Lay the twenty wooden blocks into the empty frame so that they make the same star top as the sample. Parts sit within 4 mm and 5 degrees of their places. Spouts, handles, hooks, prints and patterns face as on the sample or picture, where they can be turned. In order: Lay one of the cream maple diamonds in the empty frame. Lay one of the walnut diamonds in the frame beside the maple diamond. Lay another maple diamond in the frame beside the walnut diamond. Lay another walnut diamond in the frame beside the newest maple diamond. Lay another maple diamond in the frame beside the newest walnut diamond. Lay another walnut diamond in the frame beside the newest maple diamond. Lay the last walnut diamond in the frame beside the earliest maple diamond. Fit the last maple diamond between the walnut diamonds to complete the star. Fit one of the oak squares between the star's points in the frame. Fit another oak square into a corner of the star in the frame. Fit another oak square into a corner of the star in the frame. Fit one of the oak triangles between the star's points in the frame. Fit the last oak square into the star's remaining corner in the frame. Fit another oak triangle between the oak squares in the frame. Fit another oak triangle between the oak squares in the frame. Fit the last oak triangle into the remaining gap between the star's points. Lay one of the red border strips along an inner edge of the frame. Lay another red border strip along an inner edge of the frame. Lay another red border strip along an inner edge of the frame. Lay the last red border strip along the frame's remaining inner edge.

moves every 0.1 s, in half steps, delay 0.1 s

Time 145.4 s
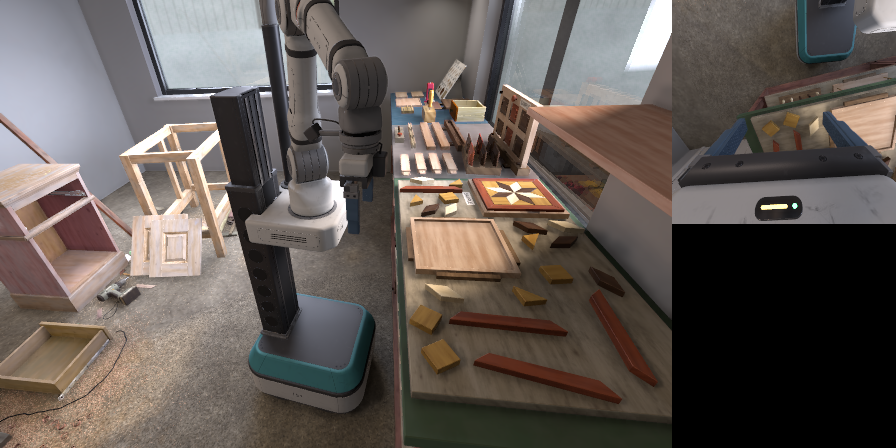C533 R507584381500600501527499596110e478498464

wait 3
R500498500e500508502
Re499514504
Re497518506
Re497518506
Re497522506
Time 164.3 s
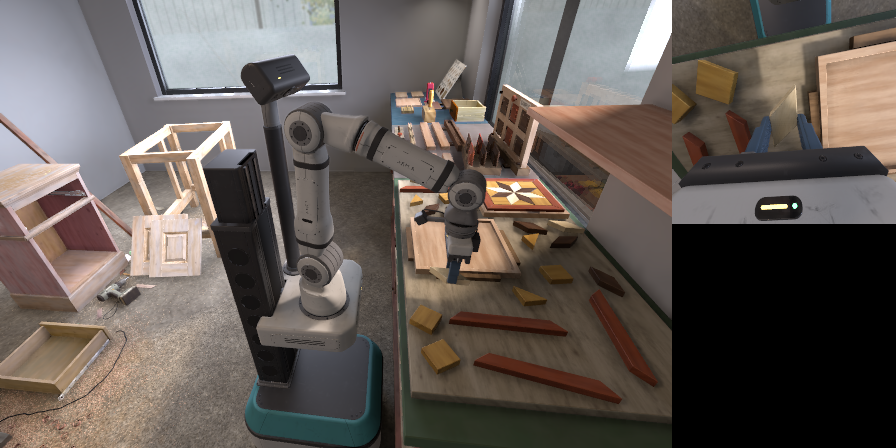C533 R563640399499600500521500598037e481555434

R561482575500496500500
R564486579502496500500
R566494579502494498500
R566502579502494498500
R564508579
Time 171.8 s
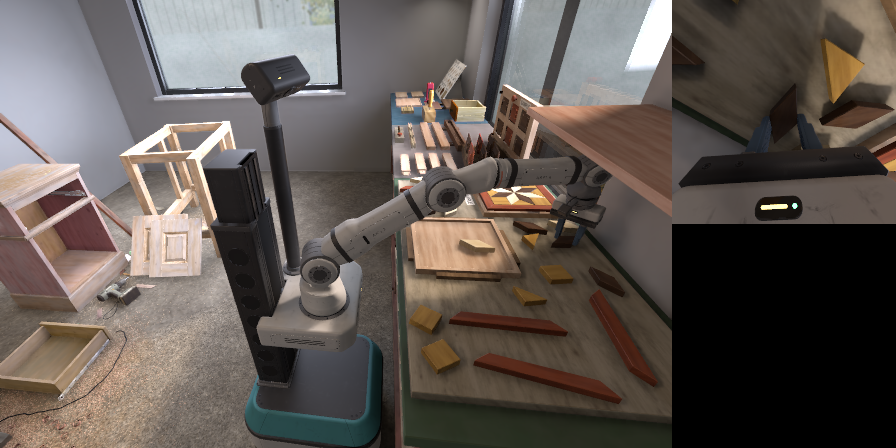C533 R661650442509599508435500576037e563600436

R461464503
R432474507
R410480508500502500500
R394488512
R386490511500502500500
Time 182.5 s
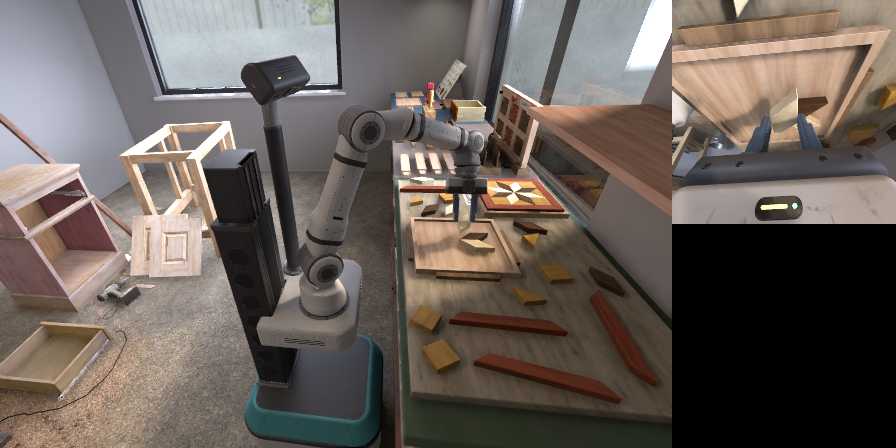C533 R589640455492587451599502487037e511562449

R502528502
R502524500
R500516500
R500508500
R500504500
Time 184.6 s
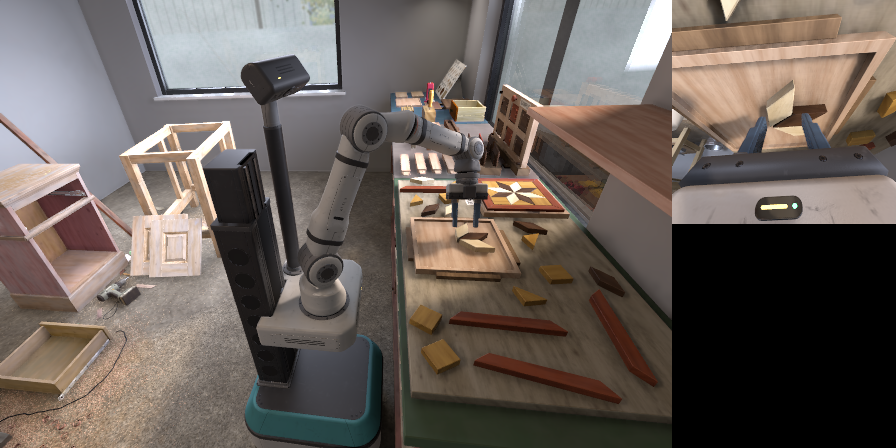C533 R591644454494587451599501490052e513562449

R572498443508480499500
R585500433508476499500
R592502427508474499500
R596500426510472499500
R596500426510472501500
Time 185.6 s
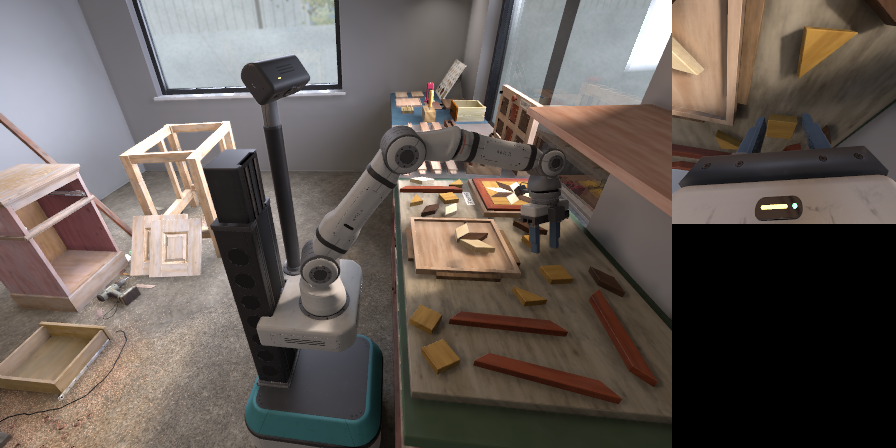C533 R635644420509594468595501532052e536573437

R592502427508474503500
R588500431508474503500
R579502436508476503500
R563500450506480503500
R545500466504486501500
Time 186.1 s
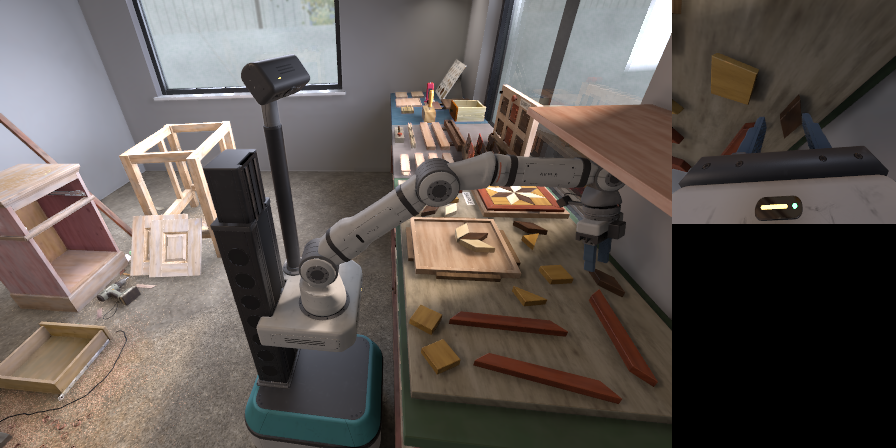C533 R657644403512597478585501552052e555591427

R524498483
hold
hold
hold
R498516502
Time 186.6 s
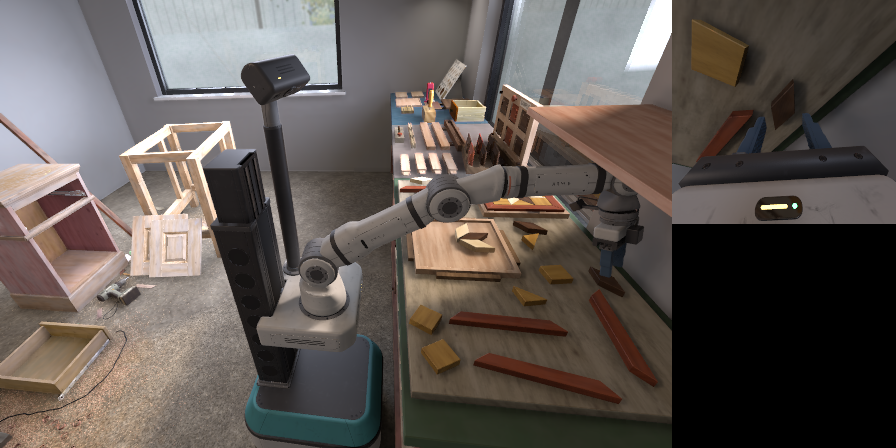C533 R661644400513597479583500556052e562601424

R496530503
R496534503500500502500
R498524502
R500518502
R500510500
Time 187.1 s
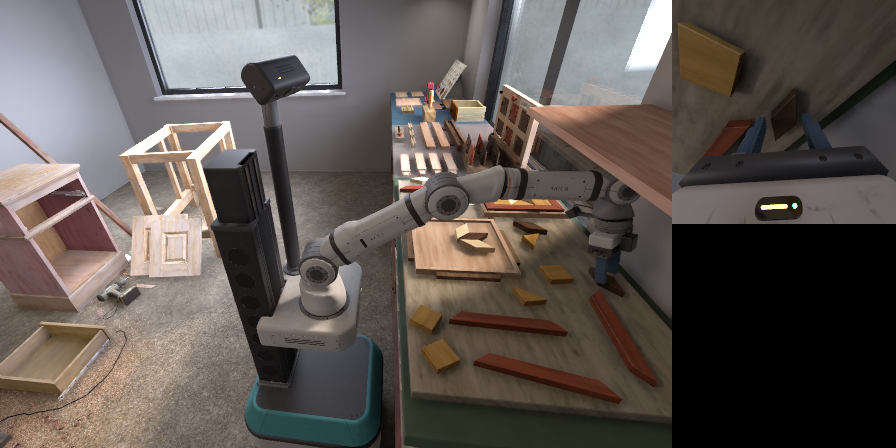C533 R661650400513597479583501556052e561599424

R500504500
hold
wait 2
R498498500498500500460
R498498500498500500460
R500498502500500500460
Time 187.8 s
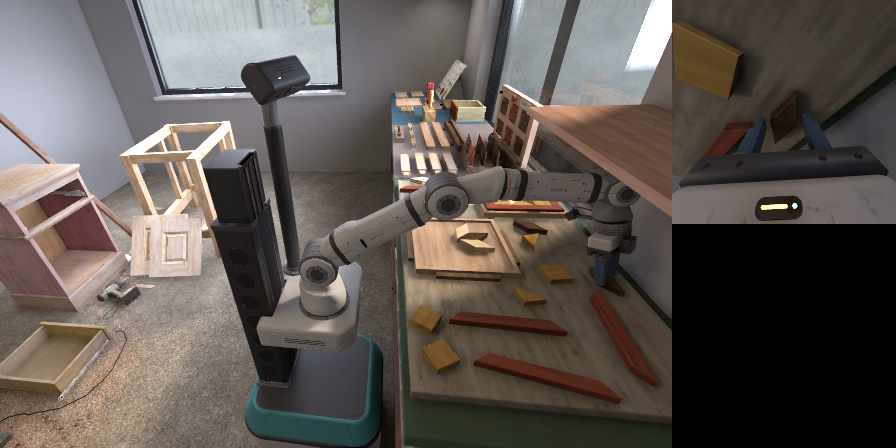C533 R661651400513597479583501556052e561599424

R500500500500500500460
R500502500500500500462
hold
R500490500
R500468500
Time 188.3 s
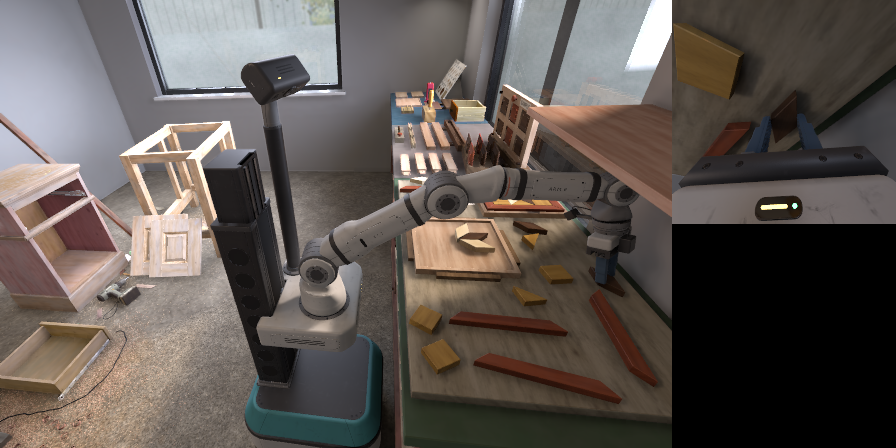C533 R661651401513597478583501556037e561599425

R491448505
R476444515
R456456531
R435478546500498500500
R420496558
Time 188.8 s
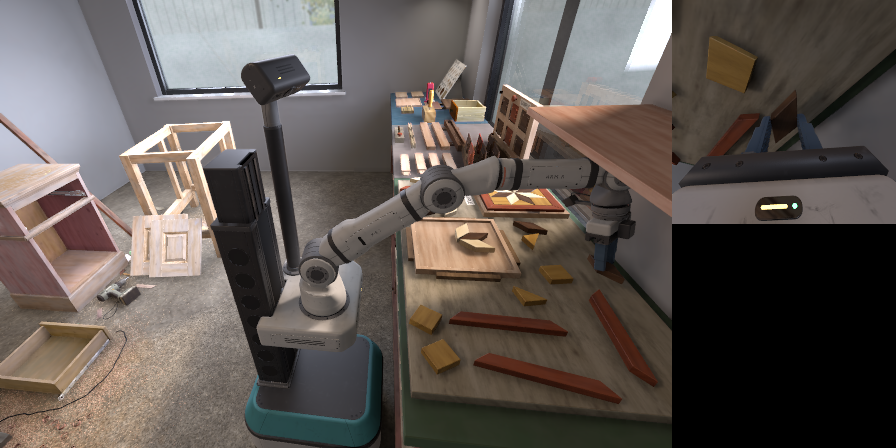C533 R656641403513597478583501556037e557593426

R409500563500498500500
R405496566502498500500
R402490568502498502500
R402482568502498502500
R402474568500498502500
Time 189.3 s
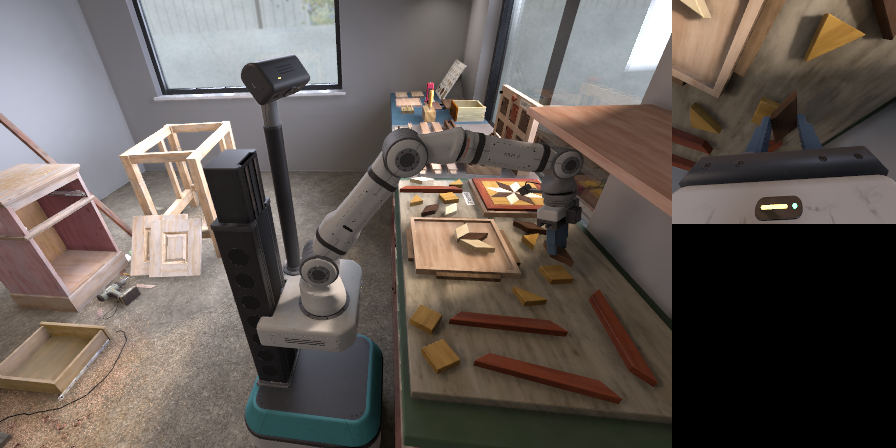C533 R634640419514597479582501557037e534572433

R402474568500496500500
R402484568
R404498568
R404504568502498502500
R404510568
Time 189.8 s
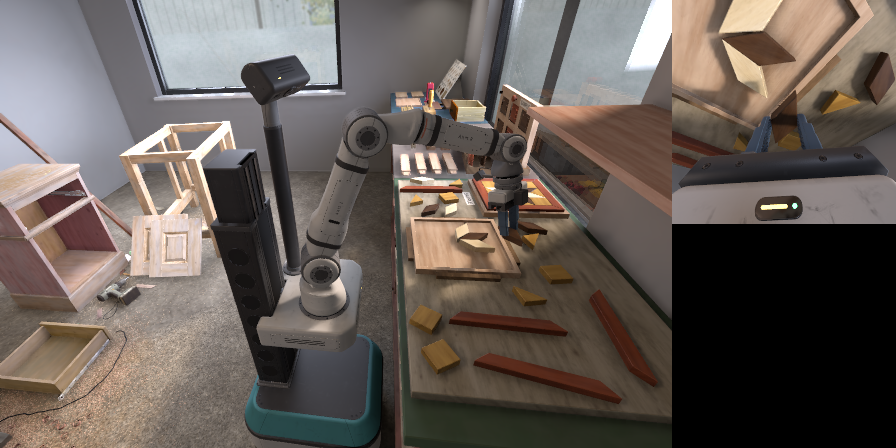C533 R609636436514597479581501559037e511560438

R405512566502498502500
R407516564500498502500
R411516561500496502500
R425514553
R444510539
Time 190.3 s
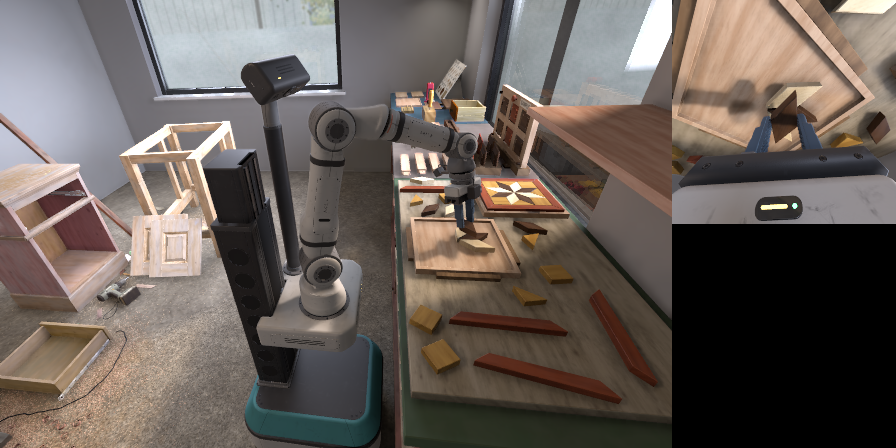C533 R586639452514597479579502561037e492556439

R467508524502500500500
R486504512
R496500503
hold
hold
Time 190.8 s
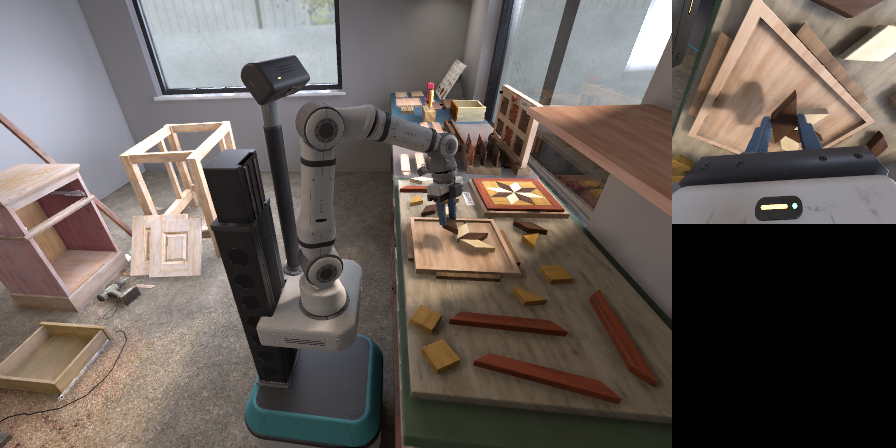C533 R577641458514597480579501561037e487556438

R502508500
R502518500
R502524500
R500520500
R502514500
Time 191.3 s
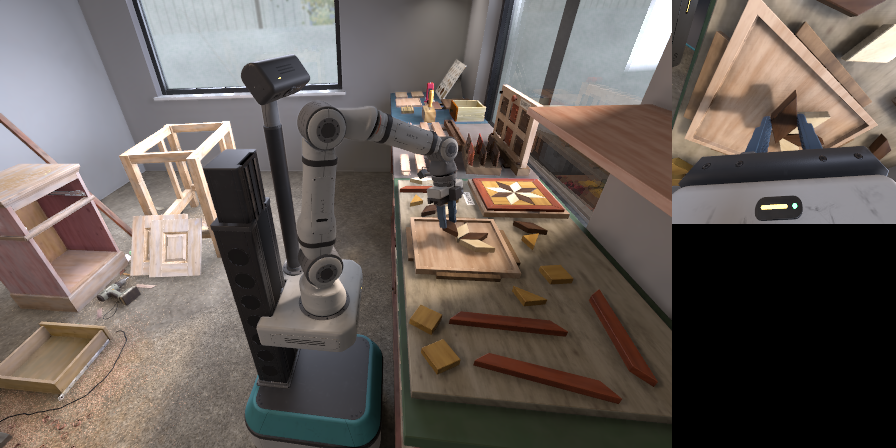C533 R578644457514597480579502561037e488556438

R506510499
R506508499
R506506499
hold
hold
